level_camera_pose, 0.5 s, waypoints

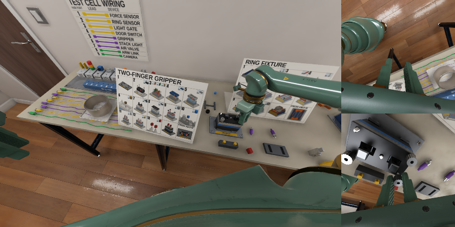R 341 446 299, 13 97 -20, 85 0 53, 17. L -348 256 95, 0 100 0, -62 0 79, 25. Base. Camera 552, 0 80 61, 100 0 0
R585612325513597480585500553017 L413564274500600500438500579025 B500500500

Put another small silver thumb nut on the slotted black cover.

R585612325513597481585500553000
